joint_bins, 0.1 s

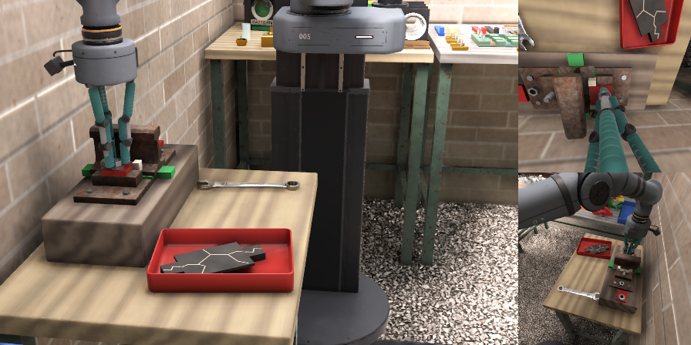R joints -10 52 72 38 -24 84 160, 598 -318 141, 0 0 -100, 73 69 0, 18. Torso joints 804. Base. Camera 1583 81 521, -92 -14 -37, -14 99 -1

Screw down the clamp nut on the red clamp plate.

133 121 125 134 128 124 89 58 128 128 128 128
